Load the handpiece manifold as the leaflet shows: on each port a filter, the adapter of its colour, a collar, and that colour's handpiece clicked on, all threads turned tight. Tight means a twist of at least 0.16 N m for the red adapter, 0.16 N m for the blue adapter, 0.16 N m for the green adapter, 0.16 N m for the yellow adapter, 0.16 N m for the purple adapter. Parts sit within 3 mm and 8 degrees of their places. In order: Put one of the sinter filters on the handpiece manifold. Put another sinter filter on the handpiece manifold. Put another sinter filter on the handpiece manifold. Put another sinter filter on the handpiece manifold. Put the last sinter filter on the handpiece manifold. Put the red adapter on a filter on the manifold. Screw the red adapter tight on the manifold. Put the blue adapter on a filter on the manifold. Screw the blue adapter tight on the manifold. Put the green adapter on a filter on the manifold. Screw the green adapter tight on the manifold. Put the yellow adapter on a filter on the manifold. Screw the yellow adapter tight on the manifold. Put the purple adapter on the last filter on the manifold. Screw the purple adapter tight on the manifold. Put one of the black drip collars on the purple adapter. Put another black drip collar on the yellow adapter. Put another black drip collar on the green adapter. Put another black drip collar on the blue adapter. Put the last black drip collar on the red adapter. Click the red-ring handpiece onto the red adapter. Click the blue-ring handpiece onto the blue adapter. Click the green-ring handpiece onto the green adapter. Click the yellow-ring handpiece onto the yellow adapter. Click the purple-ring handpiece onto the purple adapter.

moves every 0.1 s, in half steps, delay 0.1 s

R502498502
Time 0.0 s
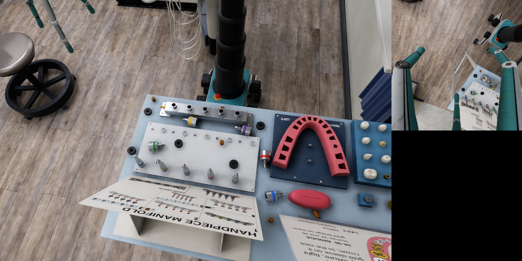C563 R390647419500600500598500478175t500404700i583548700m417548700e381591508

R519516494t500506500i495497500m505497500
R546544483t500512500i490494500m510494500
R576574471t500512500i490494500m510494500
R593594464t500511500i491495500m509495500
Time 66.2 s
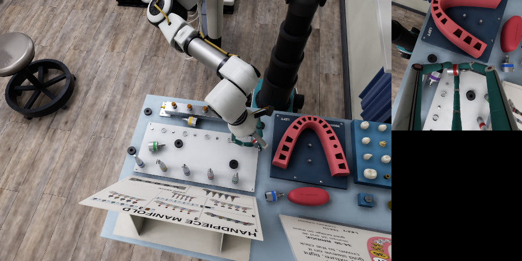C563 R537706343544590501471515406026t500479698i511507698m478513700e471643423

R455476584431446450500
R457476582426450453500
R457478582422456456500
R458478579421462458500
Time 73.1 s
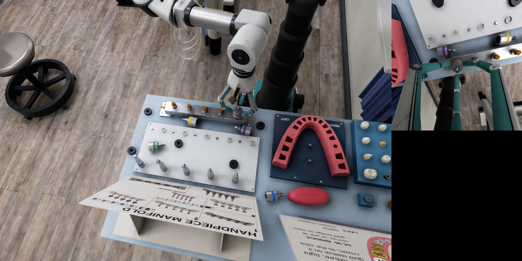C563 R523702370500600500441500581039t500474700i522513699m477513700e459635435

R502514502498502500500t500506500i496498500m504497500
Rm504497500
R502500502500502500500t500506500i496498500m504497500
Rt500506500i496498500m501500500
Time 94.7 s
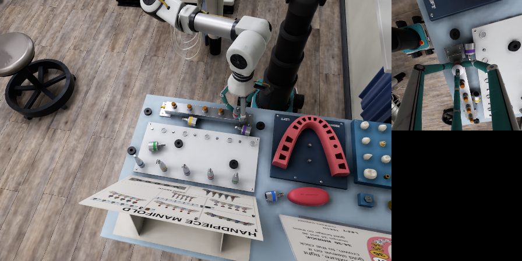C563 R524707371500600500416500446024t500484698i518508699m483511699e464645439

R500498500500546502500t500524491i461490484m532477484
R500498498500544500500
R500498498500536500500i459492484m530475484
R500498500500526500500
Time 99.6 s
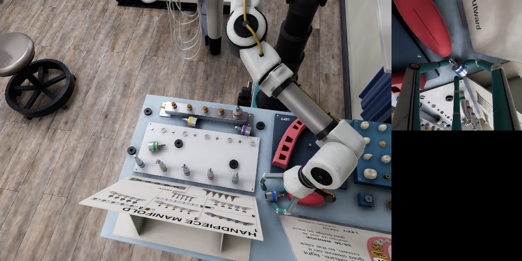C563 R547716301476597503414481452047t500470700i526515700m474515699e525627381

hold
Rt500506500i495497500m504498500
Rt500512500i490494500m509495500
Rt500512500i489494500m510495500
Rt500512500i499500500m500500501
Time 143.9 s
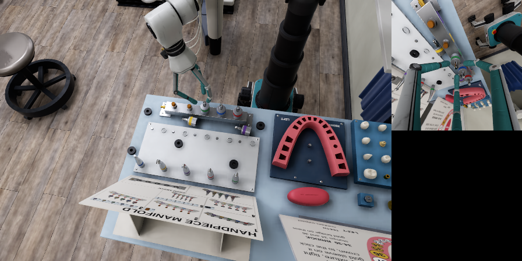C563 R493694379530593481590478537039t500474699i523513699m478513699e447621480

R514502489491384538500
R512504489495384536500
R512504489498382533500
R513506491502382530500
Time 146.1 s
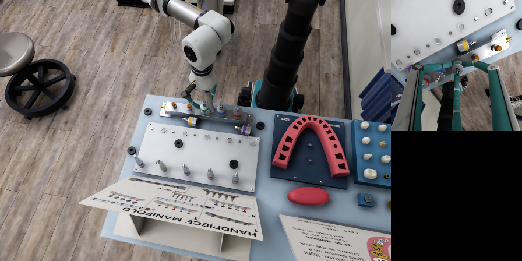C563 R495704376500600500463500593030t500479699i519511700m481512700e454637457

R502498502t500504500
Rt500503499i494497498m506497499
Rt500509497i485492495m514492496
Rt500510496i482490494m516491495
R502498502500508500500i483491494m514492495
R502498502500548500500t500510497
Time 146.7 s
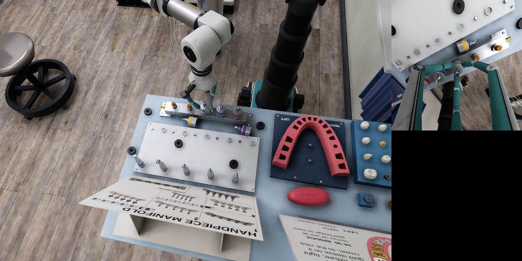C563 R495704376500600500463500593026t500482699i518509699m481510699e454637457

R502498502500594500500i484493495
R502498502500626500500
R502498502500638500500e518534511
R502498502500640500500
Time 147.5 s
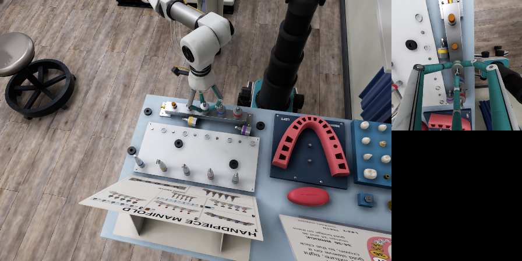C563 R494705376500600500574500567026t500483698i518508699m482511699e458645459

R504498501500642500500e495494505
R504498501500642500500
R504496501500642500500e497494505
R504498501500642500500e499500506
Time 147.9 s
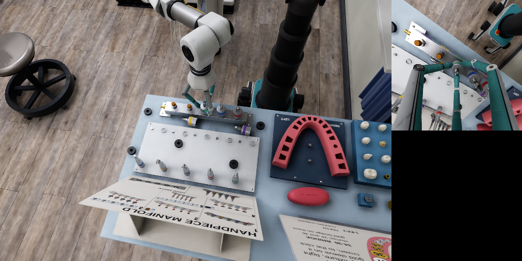C563 R494705377500600500597500477025t500483698i518508699m482510699e459645460

R504496501500642502500e493490503
R504498499500642500500i476492492e501502504
R504498499498642500500e497496505
R504498499498642500500e499498504
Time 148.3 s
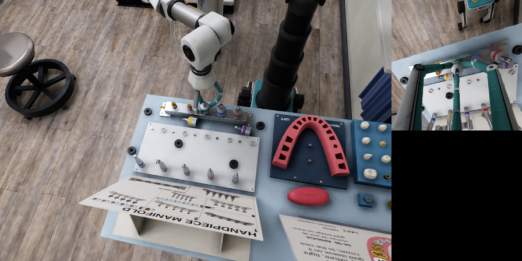C563 R495705377500600500545500411025t500483698i518508699m482510699e459645460

R502496500500642500500e497496505
R502498500500642500500e496492501
R502498500500642500500e499500504
R502498500500642500500m521489493e496496503
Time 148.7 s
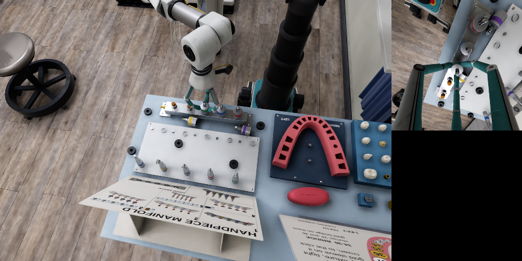C563 R495705377500600500471500404025t500483698i517509699m482510699e459646460

R502498500500642500500e503504504
R500498500500642500500e496494503
R502498500500642500500e505506503
R500498500500642500500t500511497i479494494m518491494
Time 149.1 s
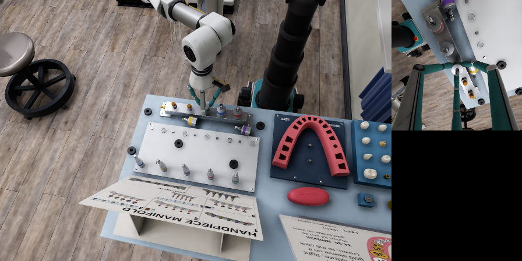C563 R495705376500600500405500470025t500483698i517509699m482510699e459646459

R500498500500636500500t500509497i484495495m514493495
R500498502500602500500t500503499i494498498m505497498
R502496502500558502500t500499500i501500500m499500500
R502494502500512502500t500499500i501501500
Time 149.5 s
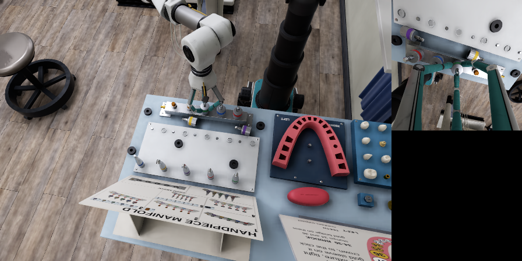C563 R495705376501600500412501548026t500482698i518509699m481510699e463651460

R502490502500474502500t500499500i501501500m498501500
R502486502500430500500t500498500i501502500m498501500
R503484504500394500500
R503488504500374500500
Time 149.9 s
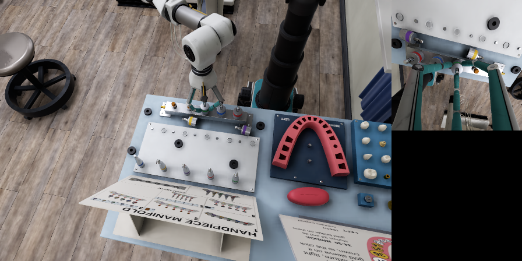C563 R495704376500600500409500541031t500479699i520510700m479511699e462650459

R503494504500366500500t500499500i501501500
R503498504500366500500t500498500
R502498502500364500500t500498501i500501500
R503496504500364500500t500498501i500501500
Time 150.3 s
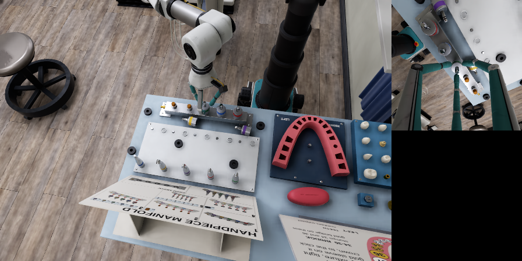C563 R495703377499600500407499463034t500478699i521511700m479512699e457643459

R503496504500364500500
R500496502500364500500
R500498502502364500500
R500498500502364500500
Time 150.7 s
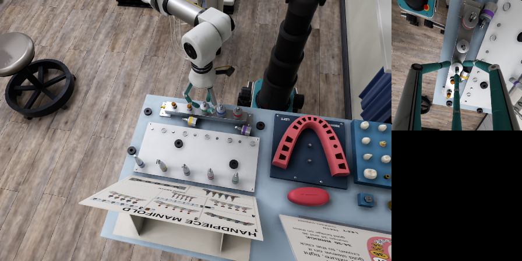C563 R495703377499600500455499411035t500476700i521512700m479512699e453636458

R500498500500366500500
R500498502500366500500
R502498502500364500500
R502498500500364500500
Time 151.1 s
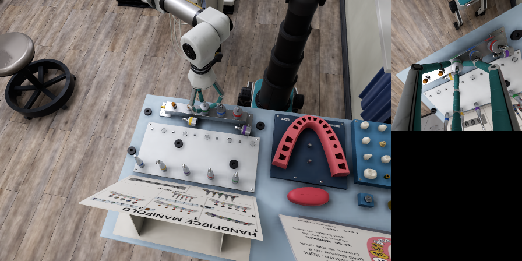C563 R494703377500600500545500411035t500476700i521512700m479512699e451632457

R502498500500364500500
R500496500500364500500
R502496500500364500500
R502496500500364500500
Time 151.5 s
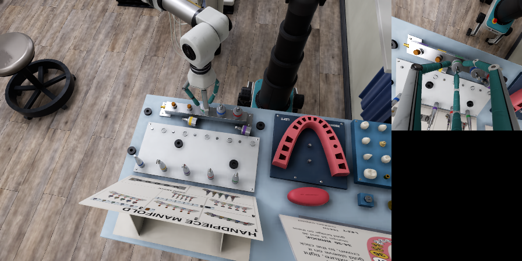C563 R494703376500600500593500463035t500476700i521512700m479512699e450628456

R504498501500364502500
R504498499500364502500
R504498501500364500500
R504496499500364500500
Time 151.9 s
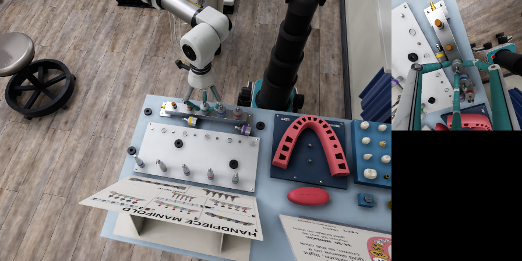C563 R494703376500600500590500544035t500476700i521512700m479512699e449626455

R502498502500364500500
R504498501500364500500
R504498501500370500500t500503500i497499500m502499500
R504504501500392500500t500505500i495497500m504498500
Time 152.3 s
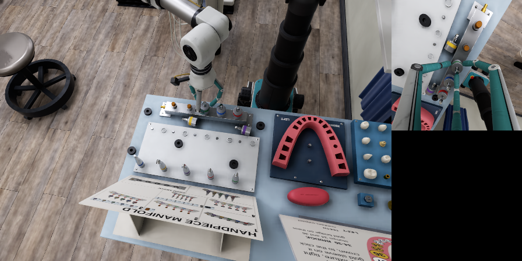C563 R495703376500600500517500598035t500476700i521512700m479512699e448623454

R504510501500420500500t500505500
R502510502500454500500t500505500i499499500m500501500
Rt500501500i498499500m501500500
Rt500507497i490494496m509495497
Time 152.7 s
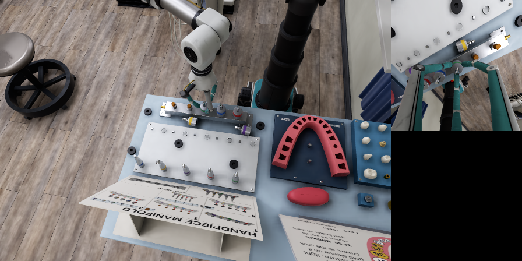C563 R495704376500600500464499593029t500481700i518511700m481511700e448622454

Rt500512495i482489493m518489494
Rt500516494i478487491m522487492
R504496501498508500500m522488492
R502496502498548500500
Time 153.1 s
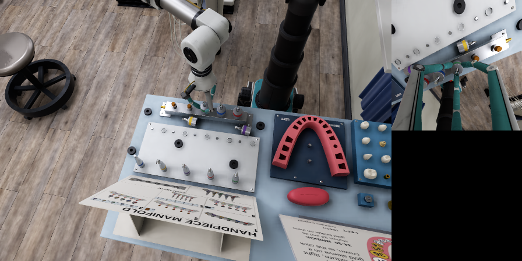C563 R495705376500600500462500592025t500482698i516510699m482510699e448622454

R502496502500594500500t500510497i485491495m515492495
R502496502500626500500m514491495e500504508
R502498502500638500500i484492495
R500498502500640500500
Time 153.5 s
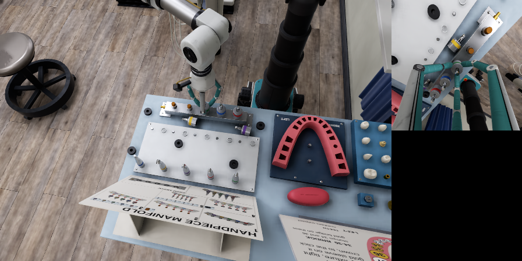C563 R495705376500600500516500599026t500482699i518509699m483511699e448624454

R500498502500642500500
R502498502500642500500i482493494m514490495
R502498502500642500500t500511497i481492494m515489495
R502496502500642500500t500512497i480491493m516488494
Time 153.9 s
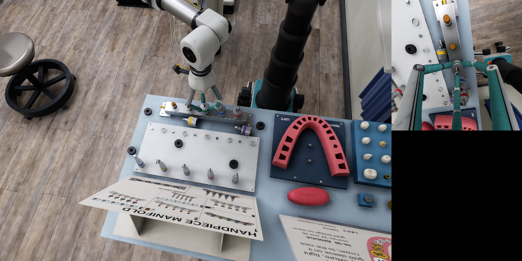C563 R494705376500600500586500551026t500482698i518510699m483511699e449626455

R502498502500642500500t500514496i478490492m517487493
R502498502500642500500t500515495i476489491m519486492
R502498502500642500500
R502496502500642500500i476490491
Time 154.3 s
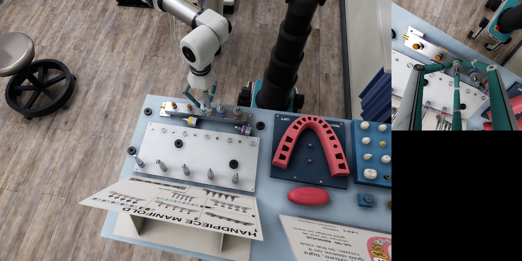C563 R494705377500600500595500468025t500482699i517510699m483510699e450629456

R504498501500642502500
R504498501500642502500
R504496501500642502500e507518507
R502498502498642500500
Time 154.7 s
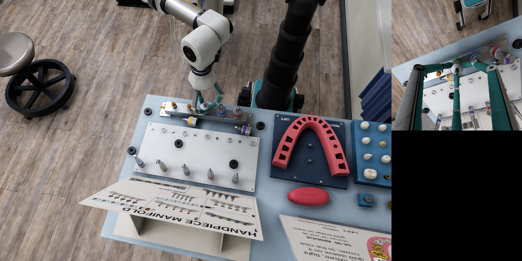C563 R495705377500600500537500407025t500482699i517510699m482510699e452633457

R502498500498642500500t500510497i484493494m514491495
R502498500500642500500
R502498500500642500500t500512497i481492494m516490494
R502498500500642500500t500514496i479491493m518489493
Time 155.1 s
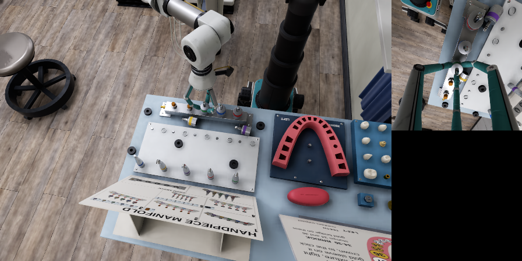C563 R495705377500600500463500407025t500482699i517510699m482510699e454638458

R504498501500642500500t500511497i484494495m514491495
R502498502500642500500
R502498502500642500500i483493494m515491494e515522505
R502498500500642502500i484493495m514491495e509514504
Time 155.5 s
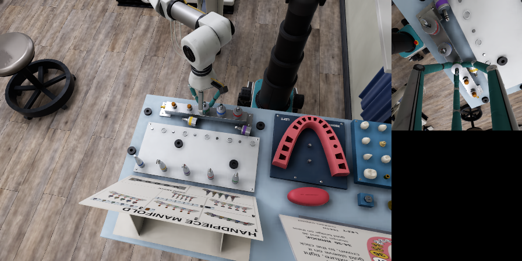C563 R495705376501600500402500479026t500482699i517510699m482510699e458644459

R502498500500634502500t500508498i488495496m511493496
R502498502500600500500t500503499i496498499m504498499
R502496502500558500500t500499500i501500500m500501500
R502492502500512500500i501501500m499500500
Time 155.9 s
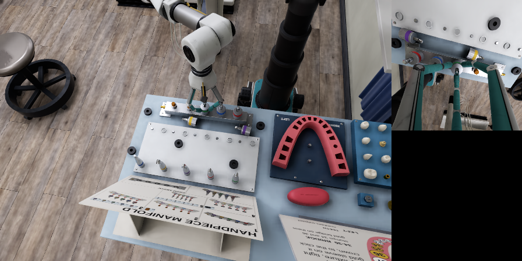C563 R495705376500600500413500550027t500481699i518510699m482511699e461648459

R504490501500476502500t500498500i501502500m498500500
R504486501500432500500t500498500i501502500m498500500
R504486501500396500500t500498500m498501500
R503488504500374500500t500498500i501501500m499500500
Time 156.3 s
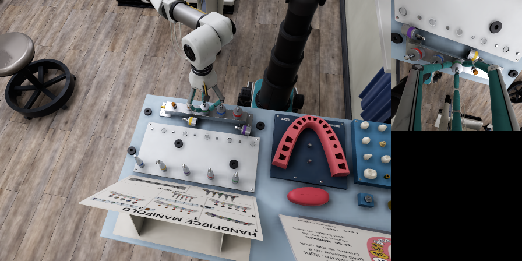C563 R495703376500600500405500532032t500478699i520512700m480511699e460648459

R503494504500366500500t500498500i501500500m500501500
R503496504500366500500i501500500
R501498504500366500500
R501498504500366500500
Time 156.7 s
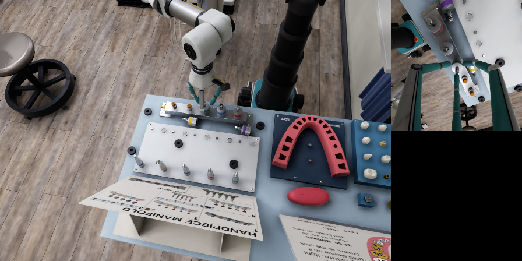C563 R495703377500600500412500453035t500476699i521512700m479512699e456641458

R500498502500364500500
R500498502500364500500
R500498502500366500500t500499500
R500496502500366500500
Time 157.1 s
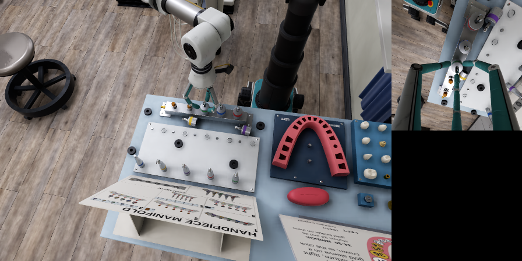C563 R495703377500600500465500406035t500476699i521512700m479512699e453635458

R502496502500366500500
R502496500500366500500
R502498500500366500500
R500498500500366502500
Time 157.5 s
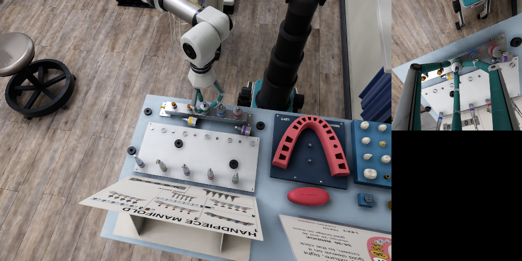C563 R495703377500600499554500416035t500475699i521512700m479512699e451631457

R502498500500364502500
R502498500500364500500
R502498500500364500500
R502498502500366500500
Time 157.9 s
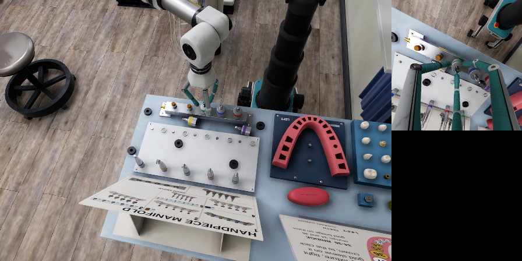C563 R494703376500600500598500483035t500475699i521512700m479512699e449627456

R502496500500366502500
R504496501500366502500
R504496499500366502500
R504498501500364500500
